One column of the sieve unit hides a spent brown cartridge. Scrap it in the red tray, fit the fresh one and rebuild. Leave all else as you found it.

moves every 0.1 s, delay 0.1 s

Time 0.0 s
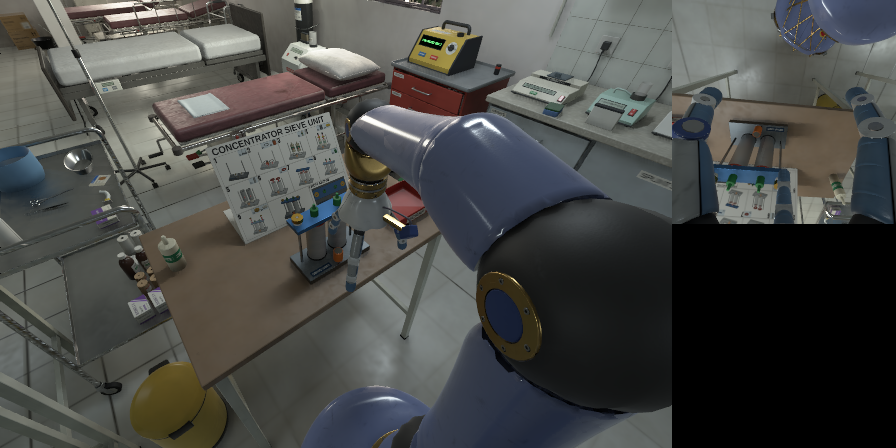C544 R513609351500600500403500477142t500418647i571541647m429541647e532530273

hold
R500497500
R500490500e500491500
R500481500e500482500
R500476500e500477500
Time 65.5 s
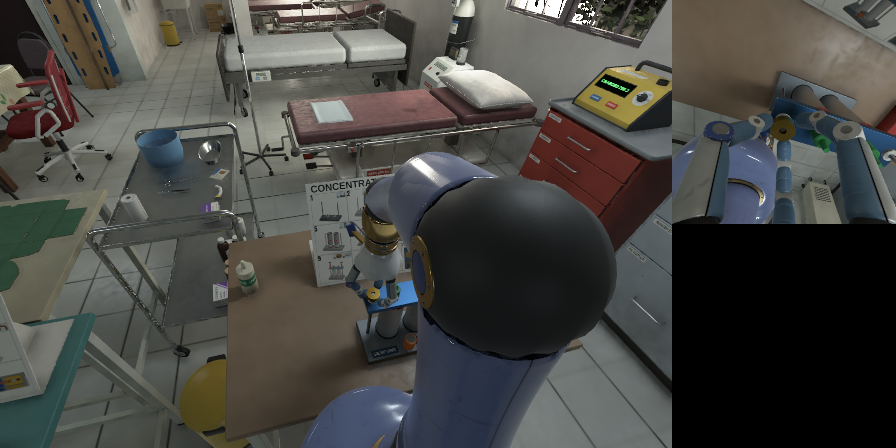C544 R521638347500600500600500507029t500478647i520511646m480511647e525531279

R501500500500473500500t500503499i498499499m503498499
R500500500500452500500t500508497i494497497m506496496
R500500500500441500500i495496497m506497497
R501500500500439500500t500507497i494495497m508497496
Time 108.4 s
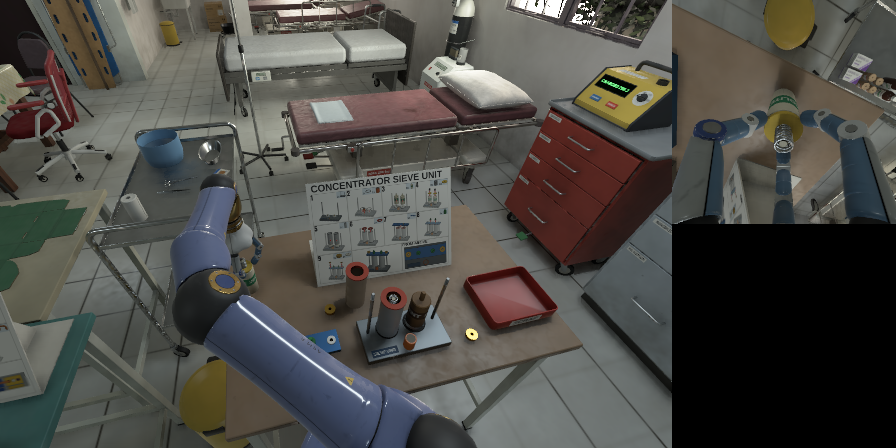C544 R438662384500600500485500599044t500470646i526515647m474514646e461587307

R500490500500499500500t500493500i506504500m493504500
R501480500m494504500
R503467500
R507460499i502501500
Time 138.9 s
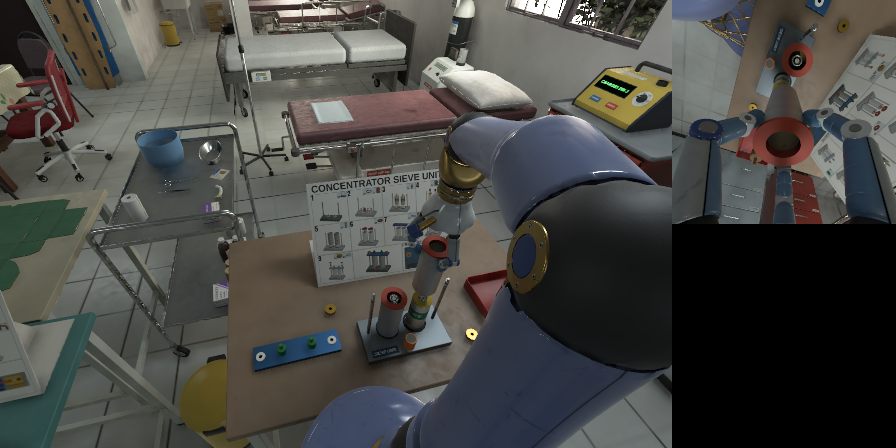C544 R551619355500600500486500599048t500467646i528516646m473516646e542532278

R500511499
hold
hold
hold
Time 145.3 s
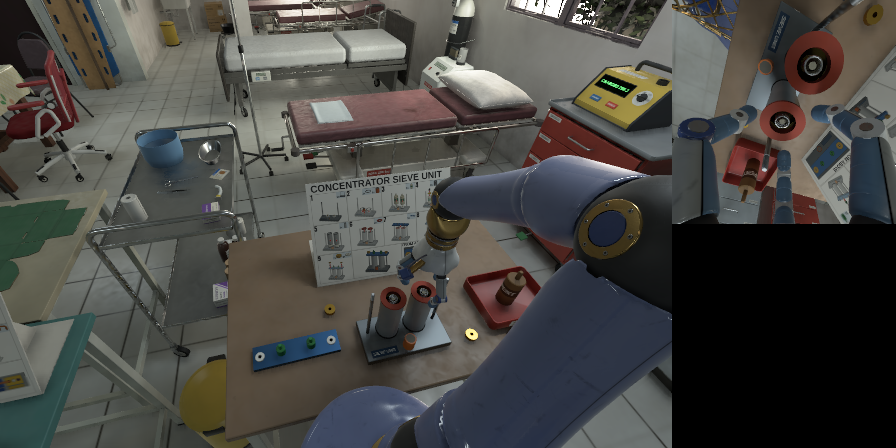C544 R550639356500600501484499599070t500457646i538522646m463521646e554535286

R454494520499498500500t500497500i503502500m497502500
R452497521i502501500e503509527
R451499518500499500500t500497500i503501500m497502500e501509528
R451499515500498500500i502501500
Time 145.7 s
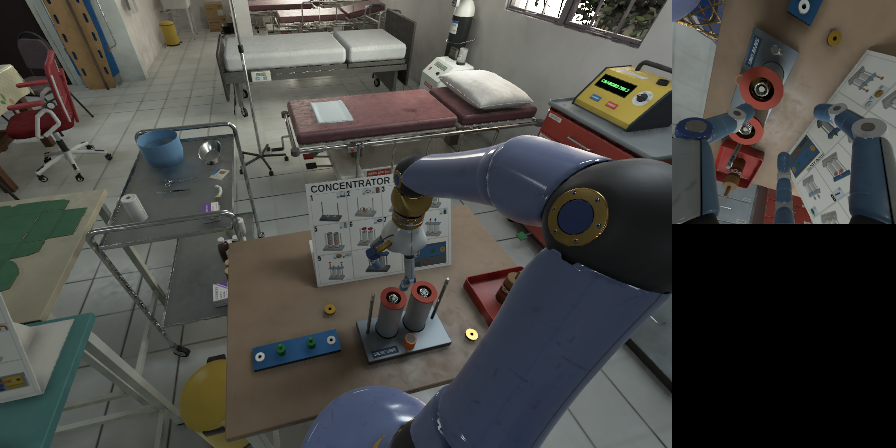C544 R530636364500600499483501598077t500454646i540523647m460523646e554538297

R449498508t500496500i503502500m497502500
R448498500500498501500m498501500
R450498491t500496500i504502500m497502500
R453498483500499501500t500498500i502501500e485499504
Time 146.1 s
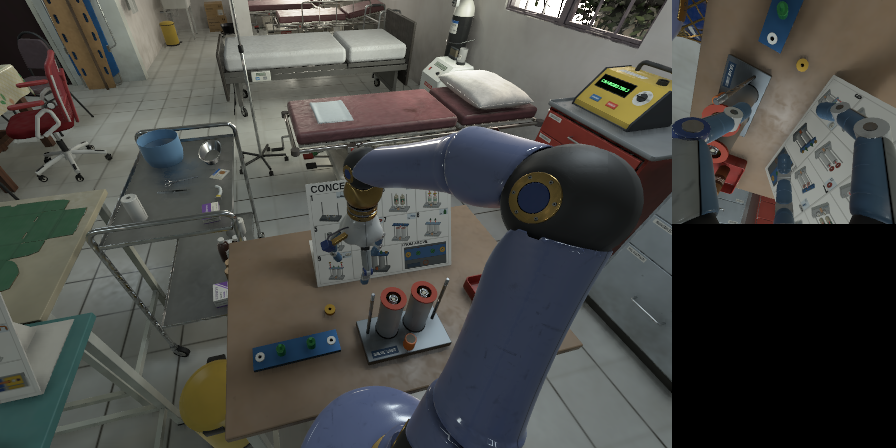C544 R508636366501600499480502598084t500450646i543525647m457525646e547540304

R456499475500498500500t500497500i503502500m496502500e485497498
R459499470e484495494
R461503466500498501500t500496500i504502500m497502500
R463509466t500498500i502501500m498501500
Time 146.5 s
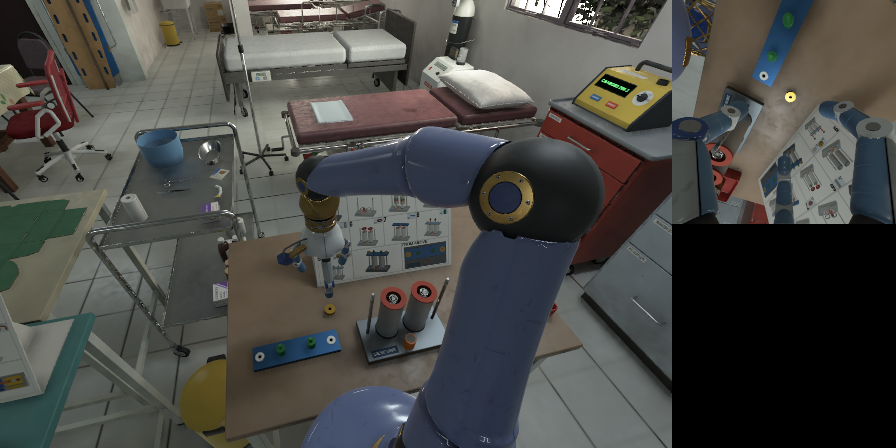C544 R490636355501600499478501598091t500447647i546527647m453527646e540538302

R468520470499499501500t500497500i503502500m498501500
R474532477499499500500i502501500m498501500
R483542485
R491547492
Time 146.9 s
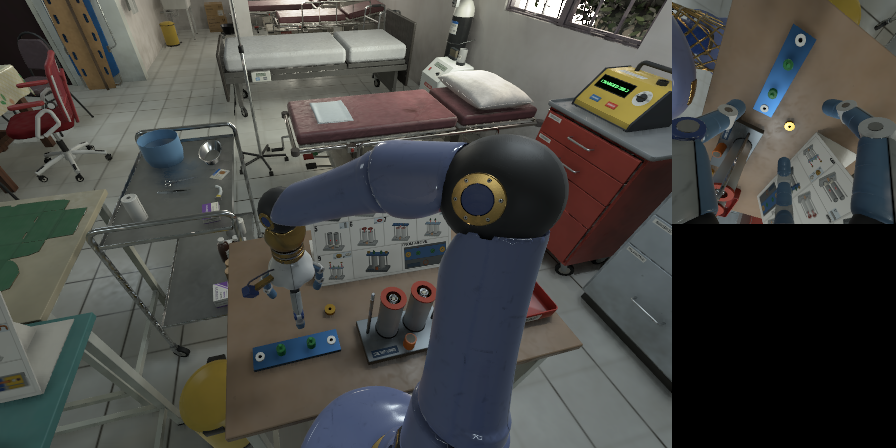C544 R477646343501600498477502597097t500443647i549528647m451528647e534540309

R497547497e491518530
R499544499e492518528
R501534500
R501522500
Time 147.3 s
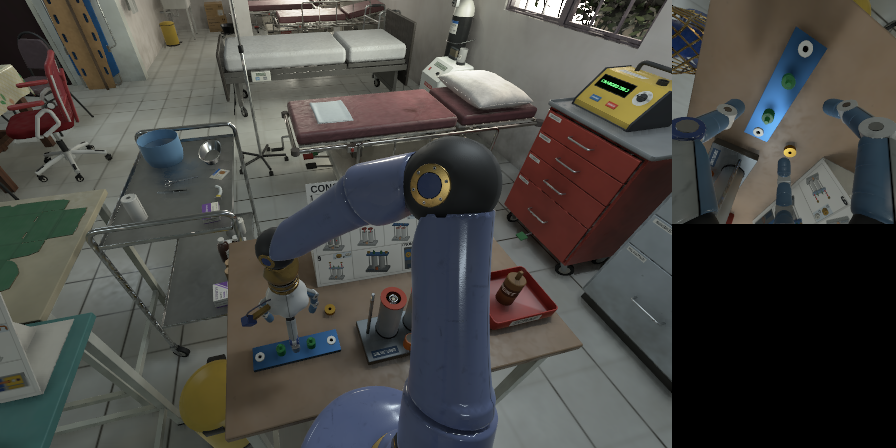C544 R476666341501600497476503597098t500443647i549528647m451529647e529548320

R501511500
hold
hold
hold
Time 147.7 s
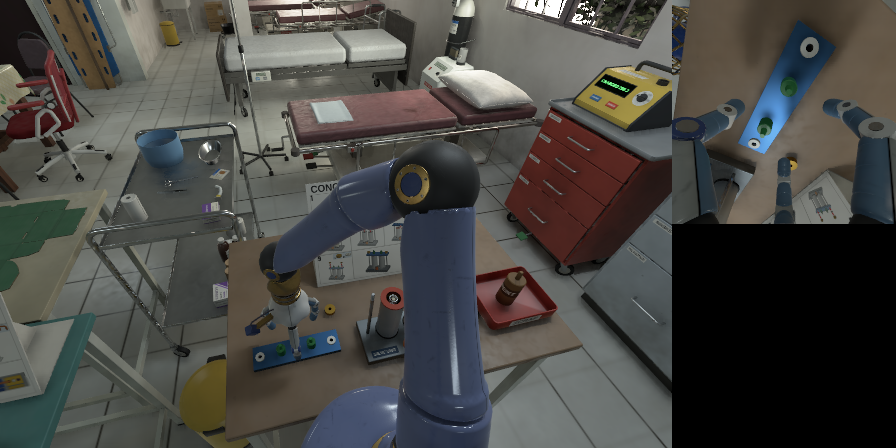C544 R476670341501600498477502597098t500443647i549528647m451529647e529549322

R500507501
R500515500
R499523500
R500527499500499500500
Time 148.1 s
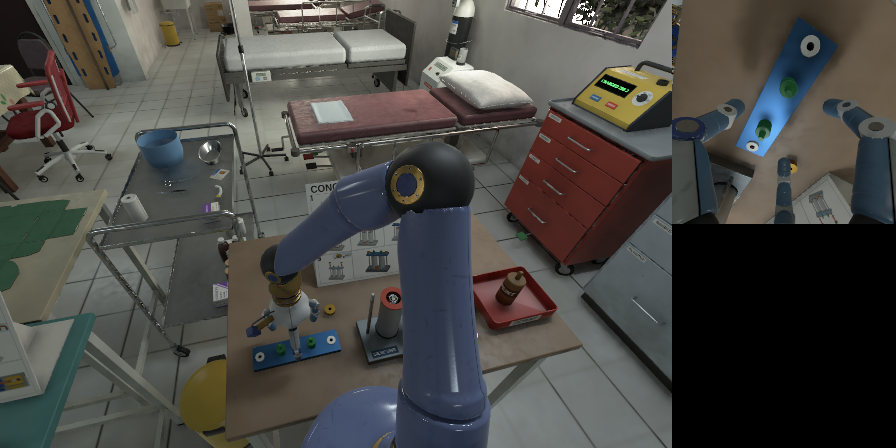C544 R476674341501600498477502597098t500443647i549528647m451529647e526552325

R500524499
R500517500t500504500i498499500m503498500
R500509500t500506500i496498500m504497500
R500504500t500508500i494496500m506496500
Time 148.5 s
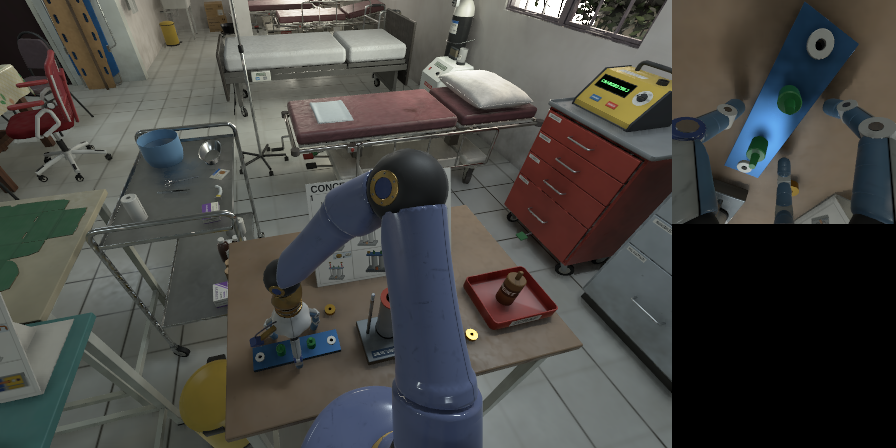C544 R476684341501600497476503597095t500445647i548528647m452528646e522556329

Rt500509500i490494500m510494500
R501501500t500499500i497498500m503499500
Rt500502500i493496500m506497500
Rt500507499i489494499m510494498
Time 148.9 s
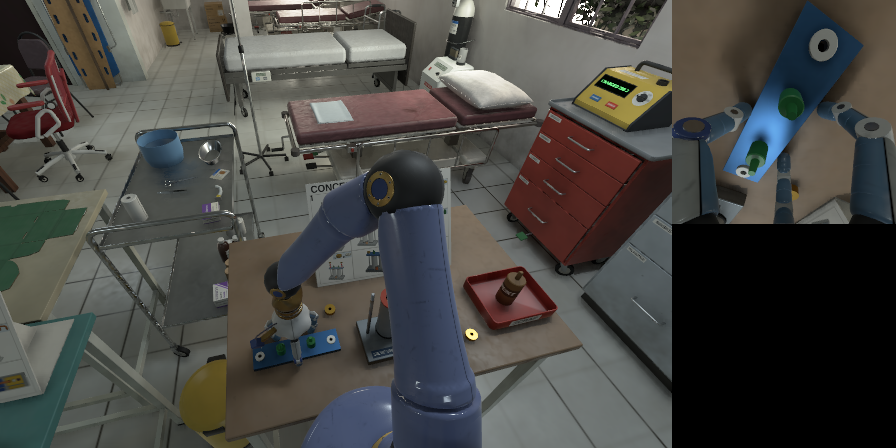C544 R476684341500600498476502597082t500450647i543525646m459523647e522556329

Rt500512499i485492498m513492498
R500501500t500513498i485492497m513492497
Rt500514498i490493498m510492497
Rt500519497i491490498m512489497
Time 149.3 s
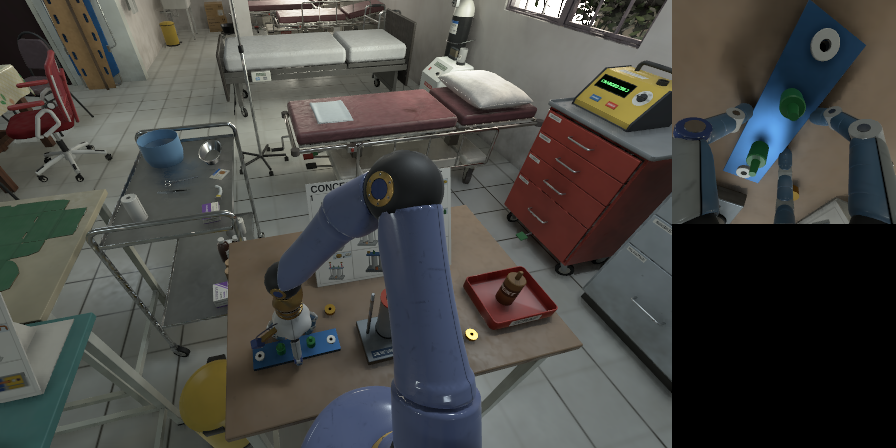C544 R476684341501600498476502597064t500453646i530521645m470521645e522556329

Rt500518497i490491497m511490497
Ri490491497
hold
hold
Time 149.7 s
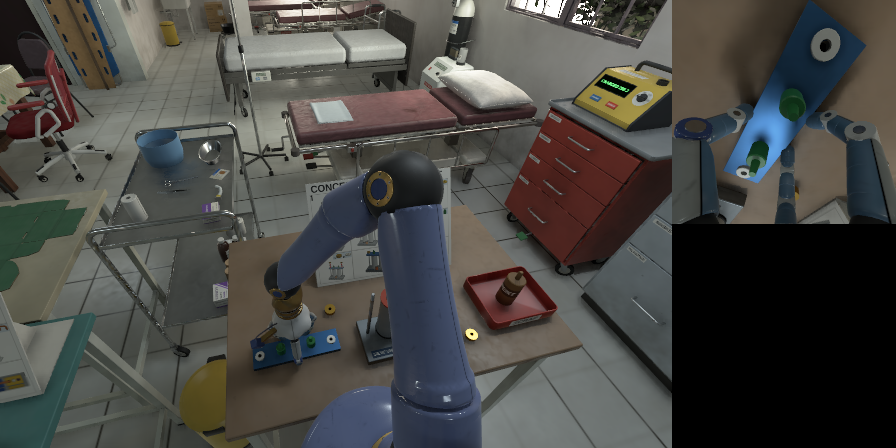C544 R476684341501600497476503597059t500454646i526521645m475520645e522556329

R500491500
R500480500
R502465501e518482483
R503452503e523479478
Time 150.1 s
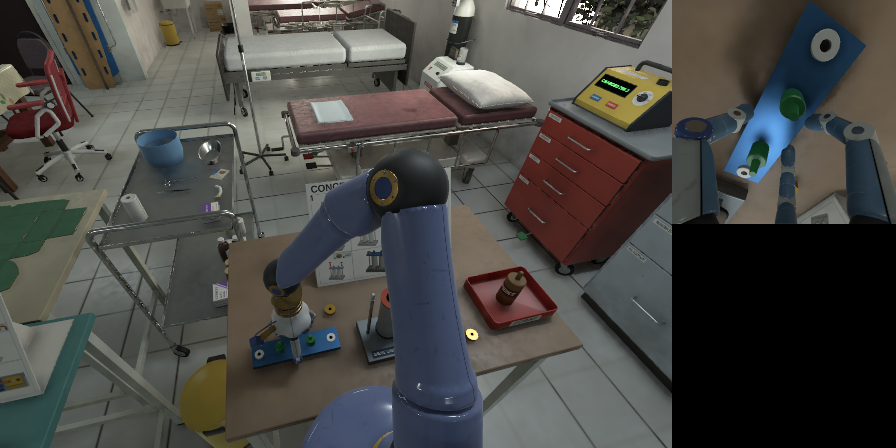C544 R476679341501600498476502597058t500454646i525521645m475521645e526552325

R508448509e525479475
R514450516e525482475
R521457524
R527464530
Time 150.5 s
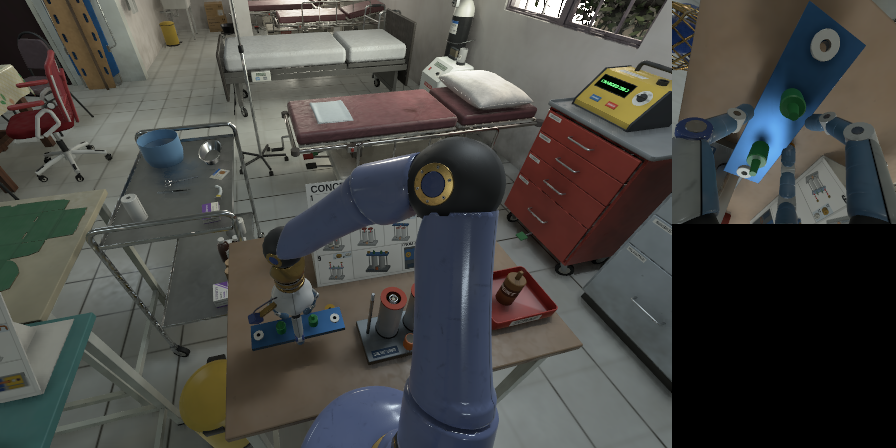C544 R480658346501600498476502597057t500454646i525521645m476521645e536544314

R532471535
R535476536
R539478533e521501497
R542479526
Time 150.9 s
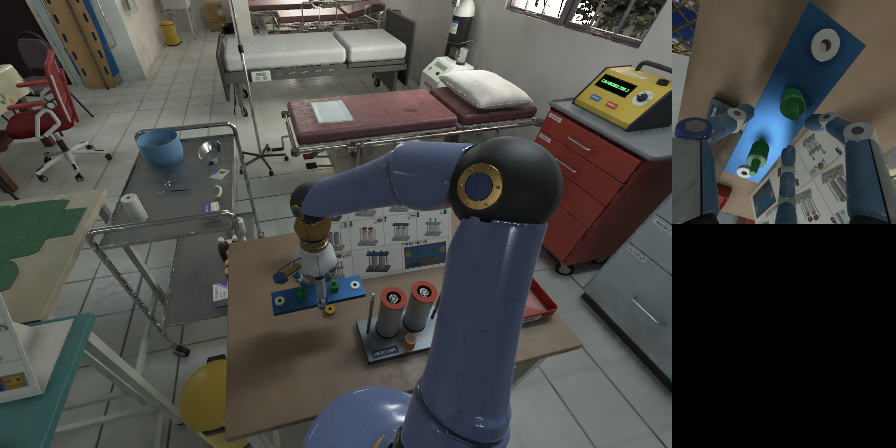C544 R494646361500600498476502597057t500454646i525521645m476521645e545543312

R546478516
R548477506
R549477496
R549478488500501500500e508487465
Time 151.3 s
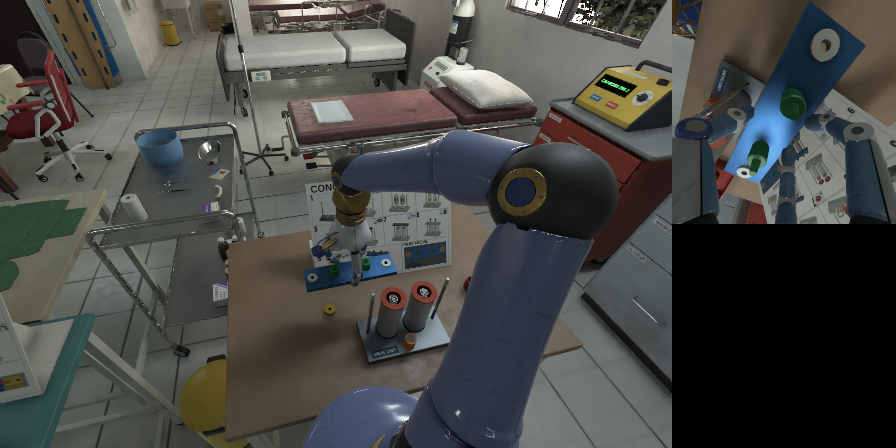C544 R514637367500600498476502597057t500454646i524521645m476521645e551540302

R548479482
R547482479
R543490480
R537498483
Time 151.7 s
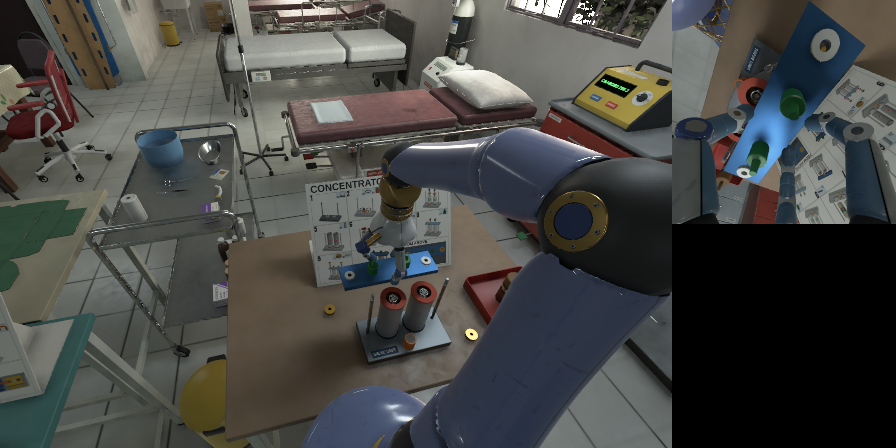C544 R534630360500600499476501597057t500454646i524521645m476521645e549534286

R522508489
R508514495
R500510500
R500503500
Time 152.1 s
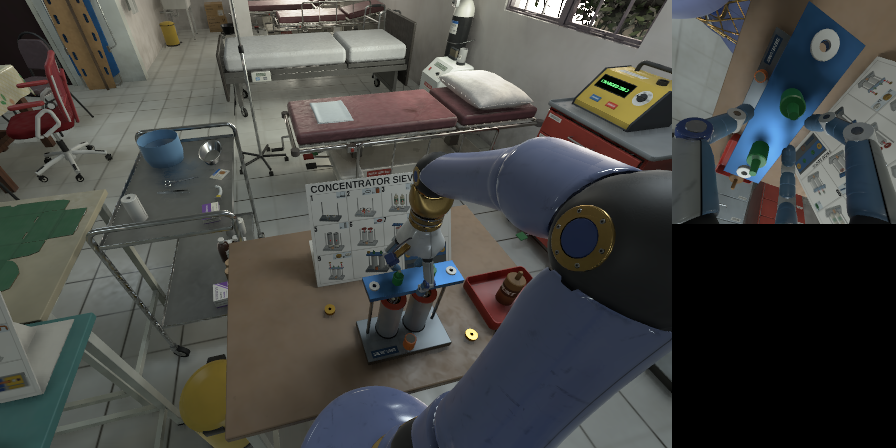C544 R542634356500600498476502597057t500454646i524521645m476521645e550534285

hold
hold
R500500500499500499500
R500502500498500499500
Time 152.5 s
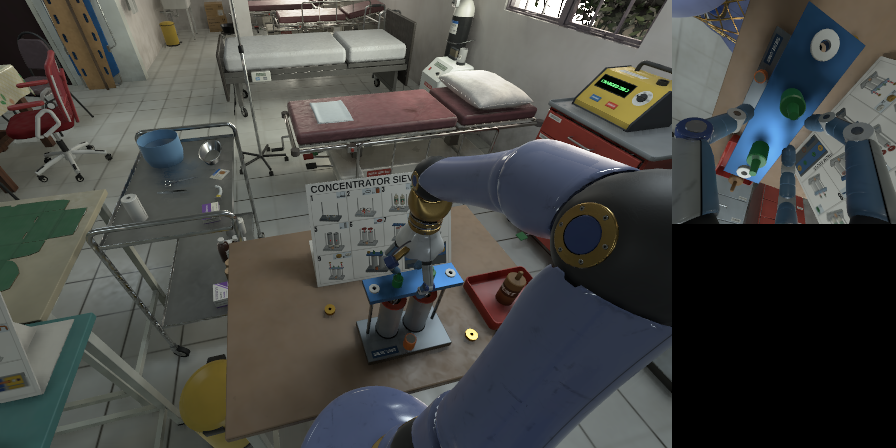C544 R542634356501600498476502597057t500454646i524521645m476521645e550534285

hold
hold
R500498499
hold
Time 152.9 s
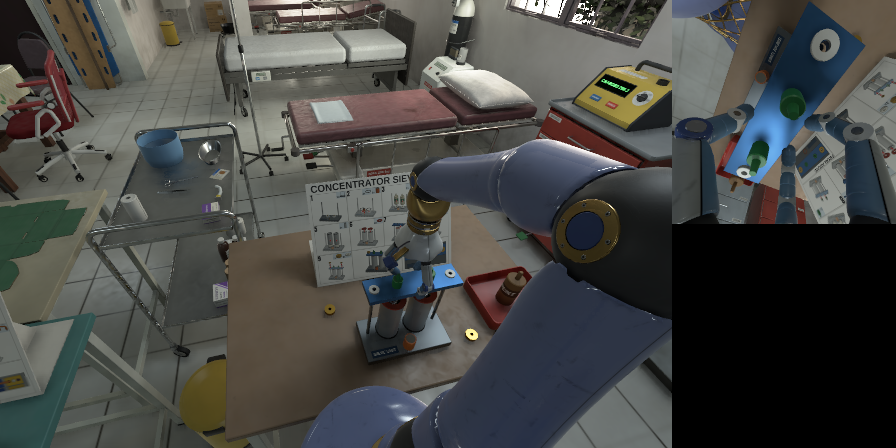C544 R542635356501600497476503597057t500454646i524521645m476521645e551534286

Ri496490498m505489497
R500499500
R500500499500499501500
R500501499
R500501500
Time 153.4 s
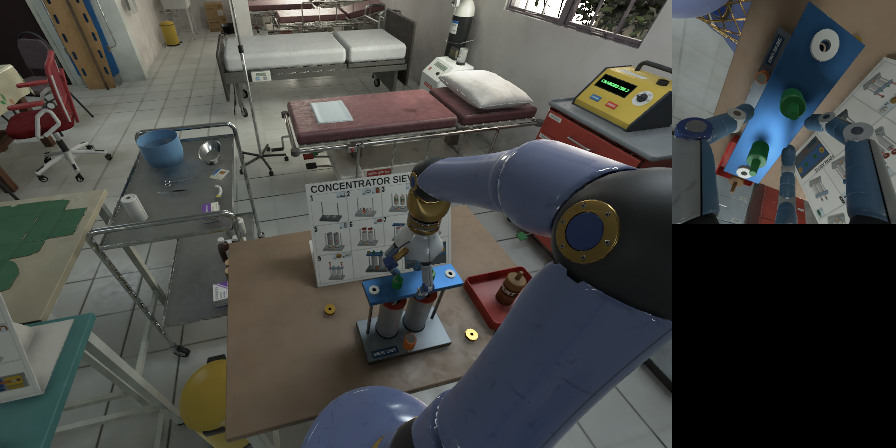C544 R542635355500600497476503597057t500454646i524521645m476521645e551535286

R500502500
R500502500
R500501500
R500501500
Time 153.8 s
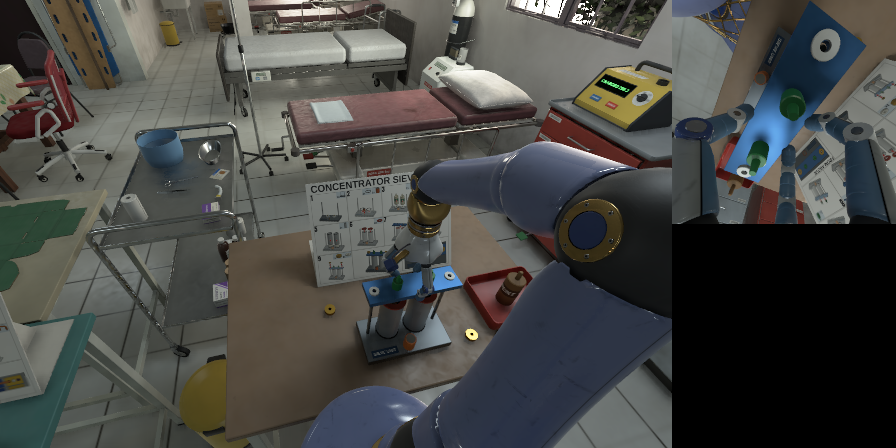C544 R542637355500600497476503597057t500454646i524521645m476521645e552535287

hold
hold
hold
R500499500
R500500500
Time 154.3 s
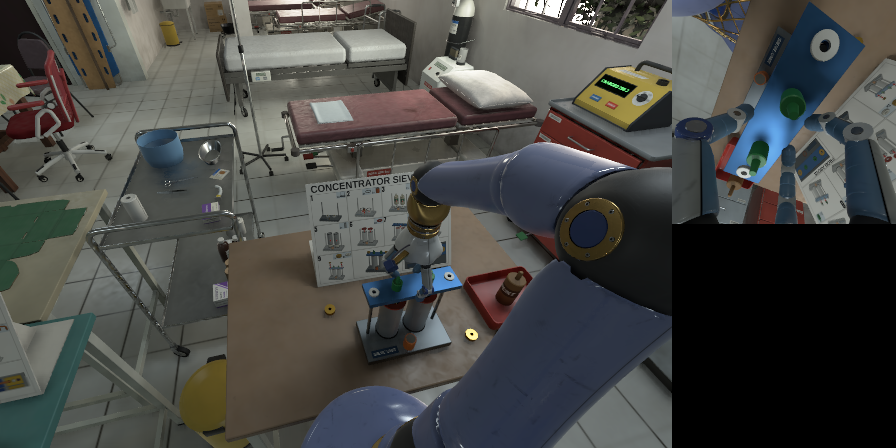C544 R542637356500600497476503597057t500454646i524521645m476521645e553535287

R499501500500501500500
R499502500
R500504499
R500504499
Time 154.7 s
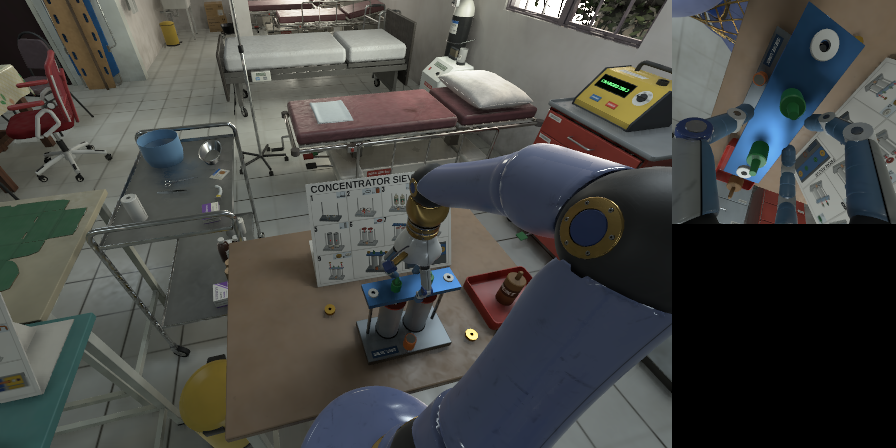C544 R542639355500600497476503597057t500454647i524521645m476521645e553535288

R500504500
R500504500
R501505500
R500504500
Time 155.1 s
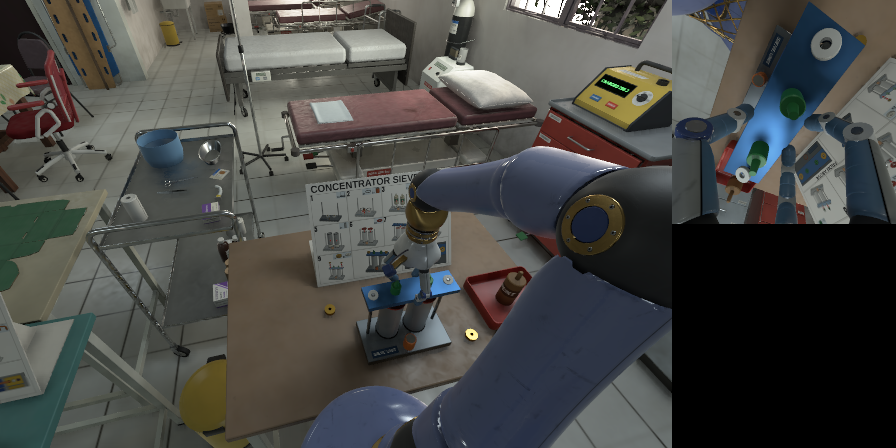C544 R542641355500600497476503597057t500454647i524521645m476521644e554536289

R500503500
R500502500
R500502500
R500502500
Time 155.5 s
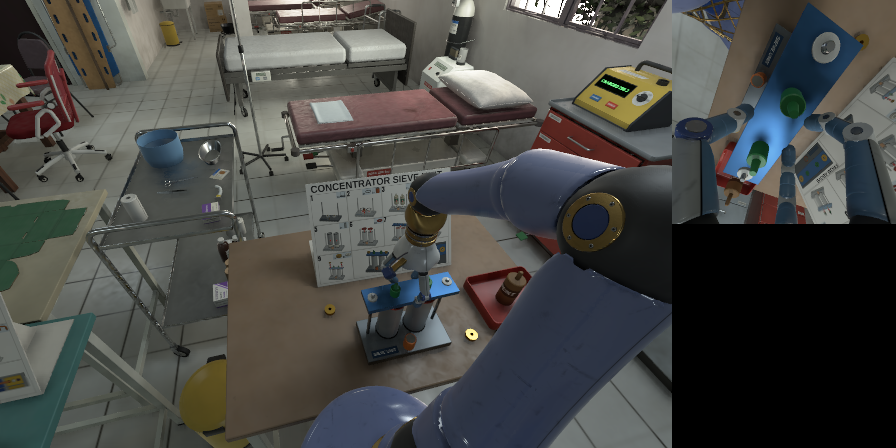C544 R542643356500600497476503597057t500454647i524521645m476521644e555536290

R500502500
R500502499
R500501499e505502501
R500501500e505502502
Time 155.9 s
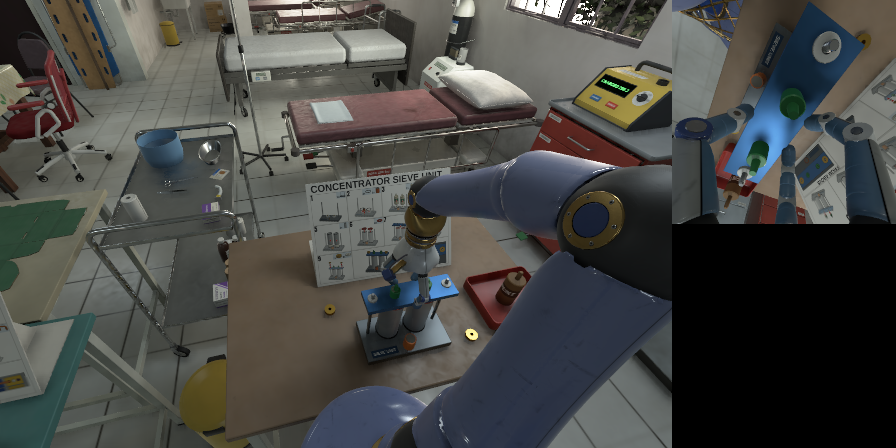C544 R542644355500600497476503597057t500454647i524521645m476521644e556537290

R500502500e502502502
R500498500
R500498500
hold
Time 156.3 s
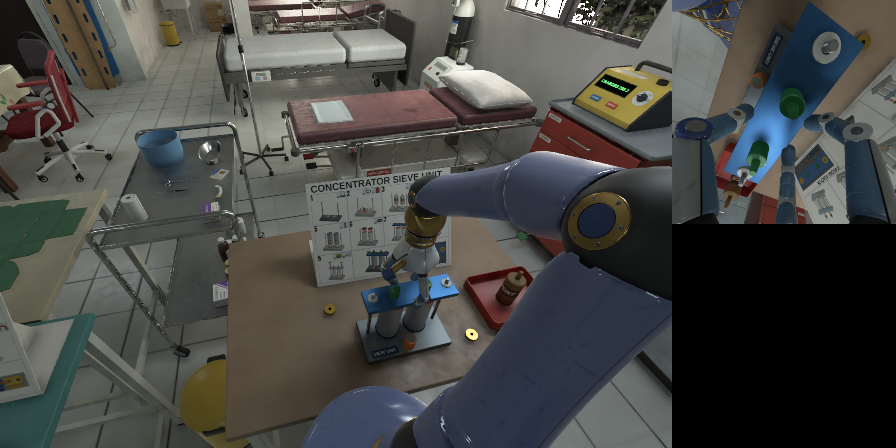C544 R542644355500600497476503597057t500454647i524520644m476520644e557537290

hold
hold
hold
R500500500500499500500t500513498i497494498m504494498
Rt500504500i499498500m501498500
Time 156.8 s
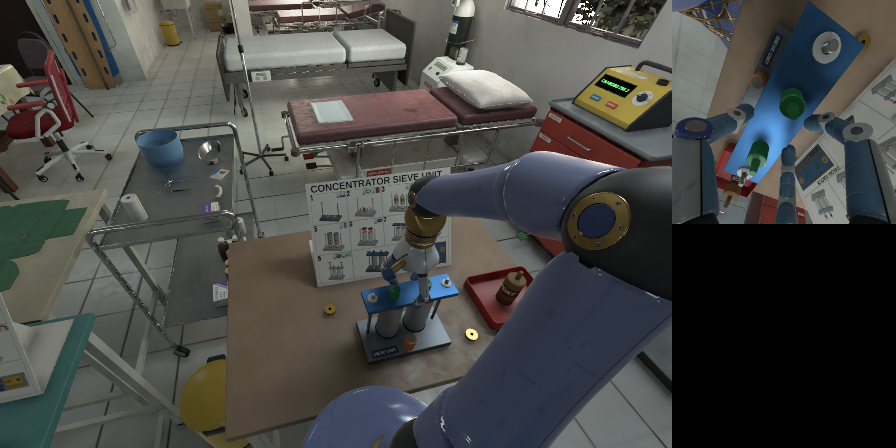C544 R542644356500600497476503597057t500454647i524521644m476521644e557537290

R500499500500499500500t500499500i501500500m499500500
R500499500500499500500t500499500i502500500m499500500
R500499500500499500500t500498500i502500500m498501500
R500499499500498500500t500498500i503501500m497501500
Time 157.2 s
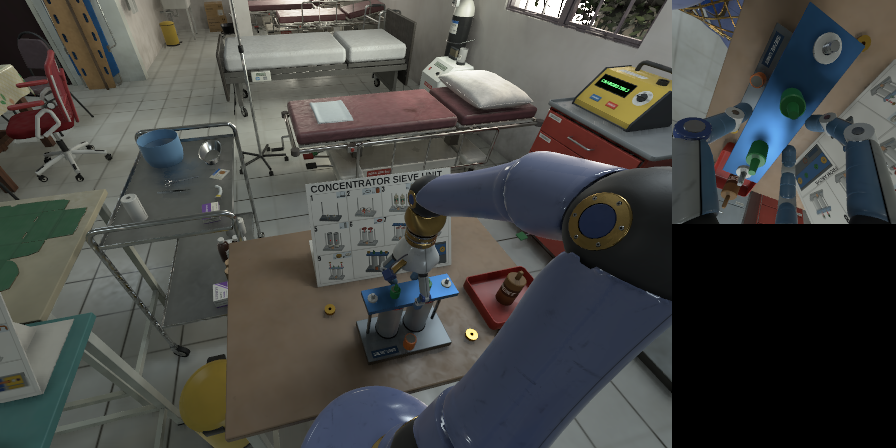C544 R542644356500600497475503597061t500451647i525522645m475522645e557537290

Rt500494500i510503501m491503501
R500499500t500489500i521508502m482506502
R500492500t500489500i527510501m480506502
R499482500t500494500i516504501m485504501
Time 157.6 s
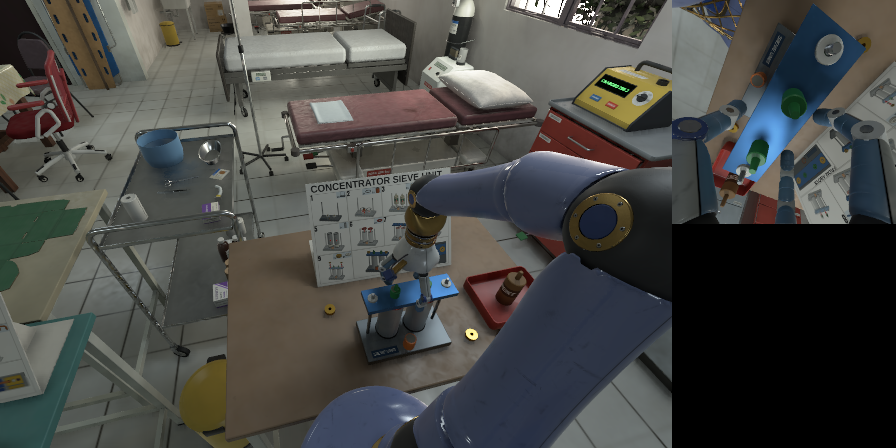C544 R542642355500600497473503596091t500441647i544529647m459527647e556537289

R497469500t500500499i505500500
R493461502500498500500t500507500i498497500m500499500
R483464504500491500500t500507500i496497500e485494490
R473473506500483500500t500508500i494496500m504497500
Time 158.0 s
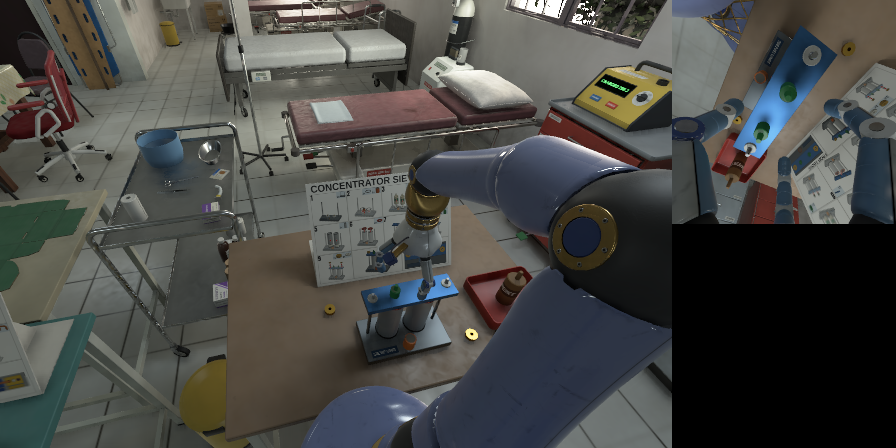C544 R538628356501600498468502595094t500445647i548528647m453528647e548533284

R464487508500475501500t500509500i492495500
R456497510500469501500t500508500i495497500m505496500
R452505511500467501500t500508500i492495500m509494500
R451510511501467502500t500506500m510494500
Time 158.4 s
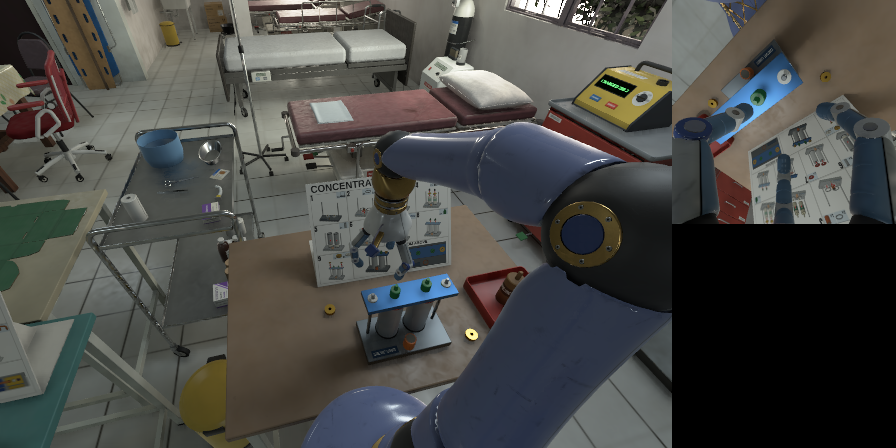C544 R520626360501600498432502574077t500455647i541524647m459523647e551536291

R452515510501466502500t500509500i491494500m511494500
R456520509501467501500t500512500i489494500m511494500
R463529509501474501500t500510500i490494500m505497500
R470536507502482501500i495497500m505497500e499520537
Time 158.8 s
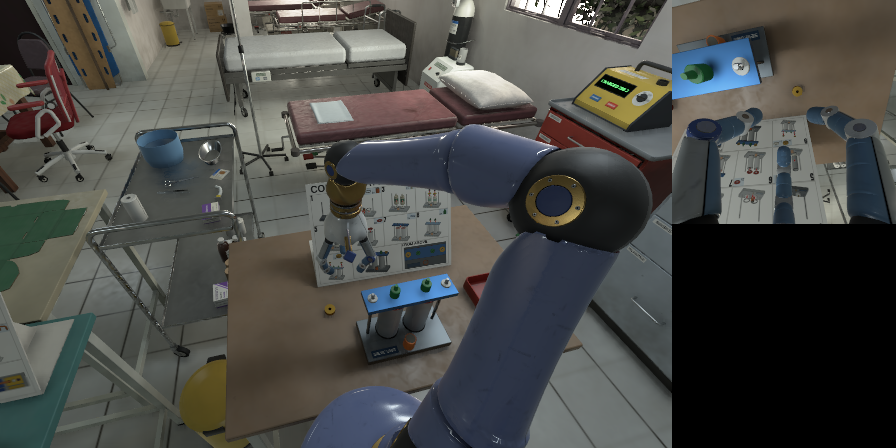C544 R502635364501600499407501536050t500468647i529517647m471516647e553543308

R481543504501491501500i498499499m503498499
R490548502501497501500t500506498i493496497m509495497
R496551501t500501500i499499500m501500500
R499551500i500500501
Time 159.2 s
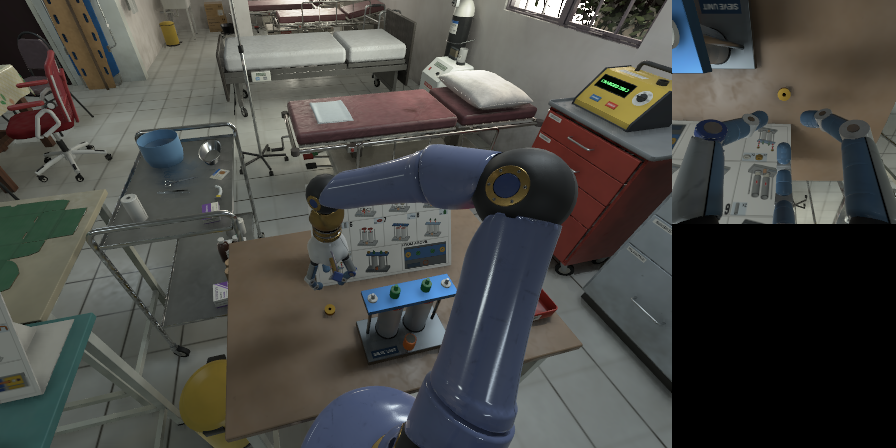C544 R496655365500600499404501528039t500472646i524514645m477513645e551551321

R501549500
R502544500e497520521
R502534500t500499500
R501522500
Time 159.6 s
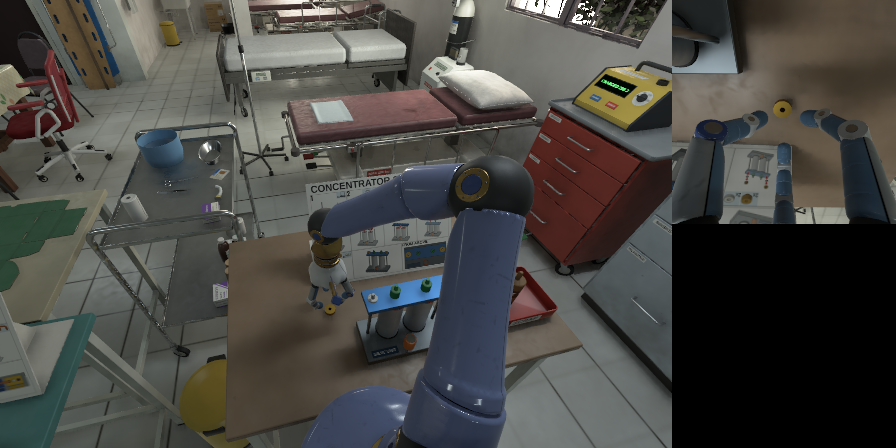C544 R496673365500600499404500528043t500470647i526515647m474515647e549559330

R501511500
hold
hold
R500499500
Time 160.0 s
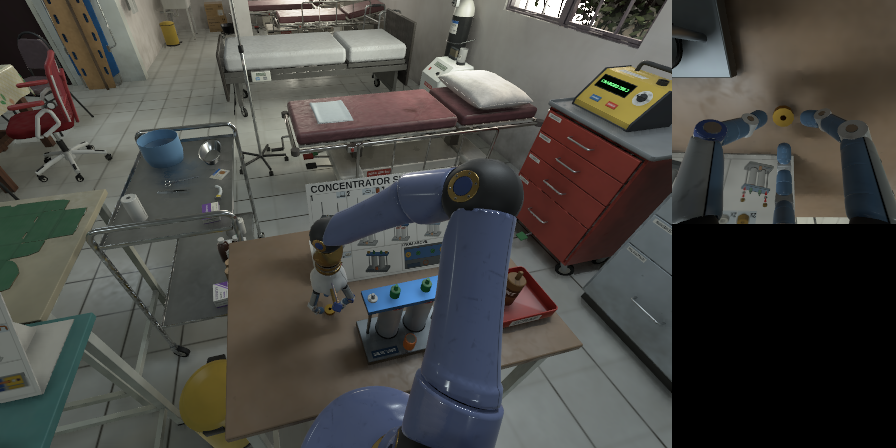C544 R496676365500600500404500528044t500470647i526515647m474515647e549560331

R500501500
R500507500
R501514501
R501517501
R500515500t500503500i498499500m503498500
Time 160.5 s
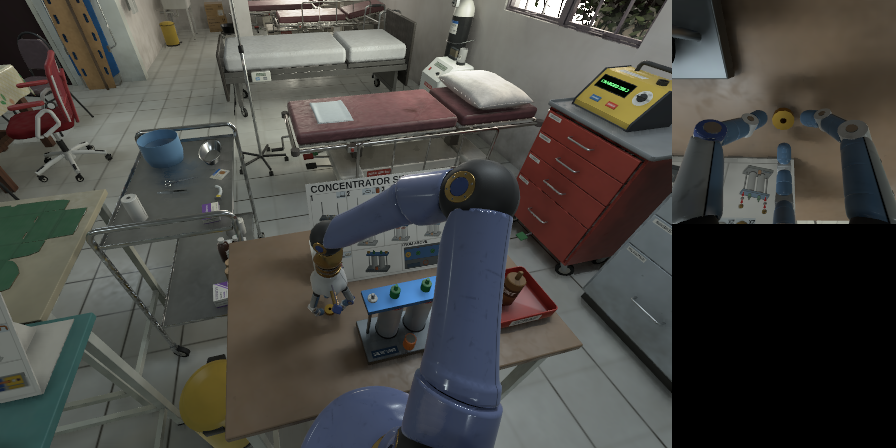C544 R496680365500600500404500528044t500470647i526515647m474515647e548563333

R500509500500499500500t500508500i493496500m507495500
R500503500t500502500i498499500m502499500
Rt500505498i493496497m507496497
R500500500500501500500t500504500i497498500m504498500
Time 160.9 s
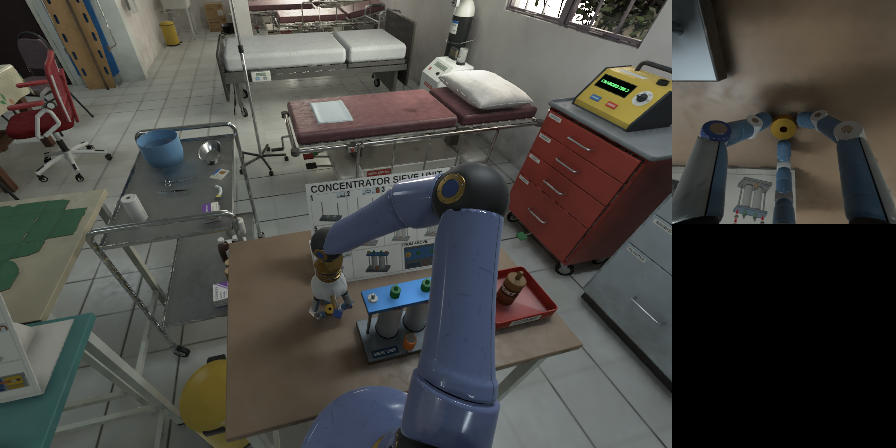C544 R496683365500600500404500527034t500475646i522512647m479512647e547564335

Ri497498501
Rt500498501i498499501m502499501
Rt500501499i497499499m502499499
Rt500506497i492496496m508496496
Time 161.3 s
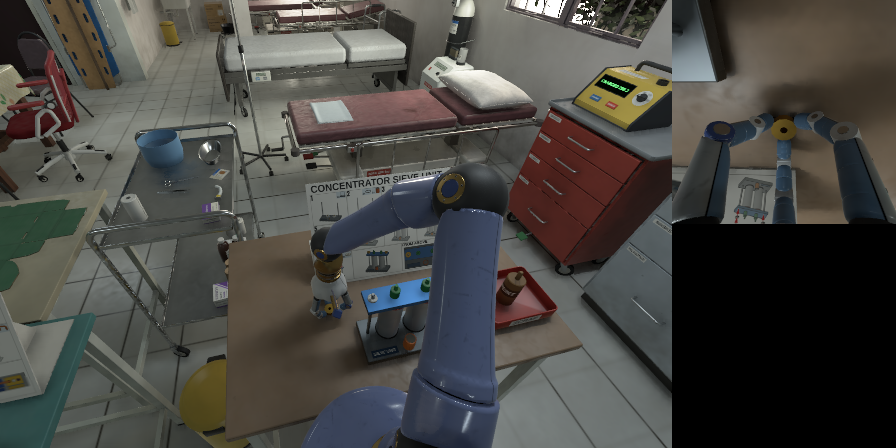C544 R496683365500600500404500528028t500477647i519511647m482510647e547564335

hold
Rt500507498i492495496m508495496
R500495500t500507498i491495496m509495496
R500487500m509495495
